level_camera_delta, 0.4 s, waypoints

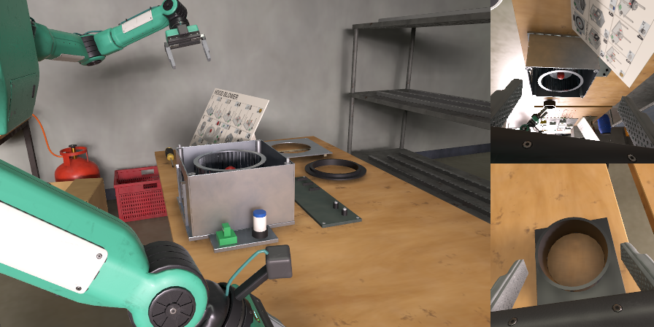R 60 365 344, 68 71 19, 27 -1 -96, 107. L -183 55 1320, 30 79 -53, 94 -16 28, 110. Base. Camera 439, -1 30 95, 100 3 0

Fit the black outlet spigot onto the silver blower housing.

R498510500500500500503 L500500500 B500500500
